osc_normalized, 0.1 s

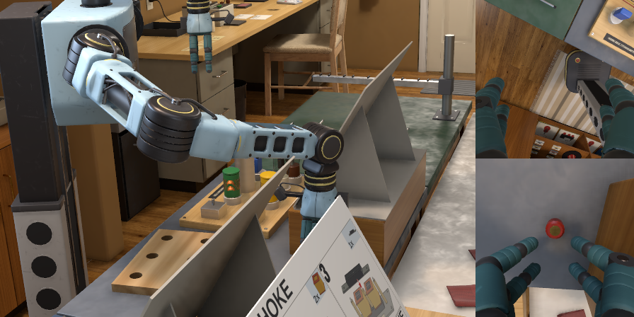R 500 -341 58, -1 0 -100, 33 94 0, 36, tips 18 -26 131, 19 26 131, -19 25 131, -19 -26 132. L 272 334 285, 0 0 -100, 0 -100 0, 112, tips 19 66 131, 19 -66 131, -19 -66 131, -19 66 131. Base. Camera 344 -1697 754, 0 94 -34, 100 -2 -5

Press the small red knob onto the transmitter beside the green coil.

[0.000, 0.000, 0.000, 0.000, 0.000, 0.000, 0.35, 0.000, 0.000, 0.000, 0.000, 0.000, 0.000, 0.000, 0.000, 0.000, 0.000, 0.000, 0.000, 0.000, 0.000, 0.000, 0.000, 0.000, 0.000, -1.00, 0.000, 0.000, 0.000, 0.000, 0.000, 0.000, 0.000, 0.000, 0.000, 0.000, 0.000, 0.000, 0.000, 0.000, 0.000]
